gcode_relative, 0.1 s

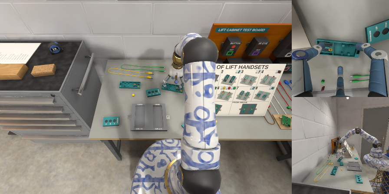R 601 -22 47, 0 1 -100, 60 80 1, 88, tips 0 -52 147, 45 26 147, -45 26 147. Base. Camera 12 151 727, 58 0 -82, 0 -100 0

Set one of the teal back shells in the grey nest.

G91 G1 X-2.9 Y-0.7 Z-2.5 A-0.2 B-0.2 C-1.4 S88.8
